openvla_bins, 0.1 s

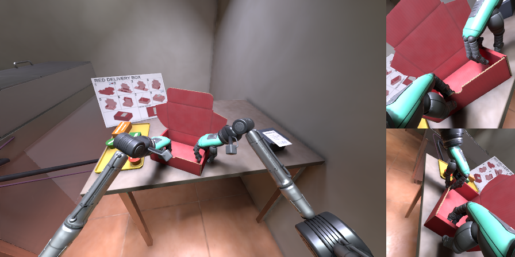R 47 128 546, -7 81 58, -93 -27 27, 26, tips 15 26 125, 24 67 125, 6 67 125, -10 44 74, -21 39 60. L -112 121 547, 4 73 69, -36 65 -67, 0, tips 15 -40 124, 25 -51 126, 6 -52 125, -10 -43 56, -22 -41 51. Base. Head -10 26. Camera 1286, 3 -82 -57

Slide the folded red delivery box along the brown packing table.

135 122 138 129 127 126 68 128 128 128 128 128 128 128 128 128 128 128 128 128 128 128 135 123 135 127 124 125 1 128 128 128 129 128 129 128 128 128 128 128 128 128 128 128 128 128 128 128 128
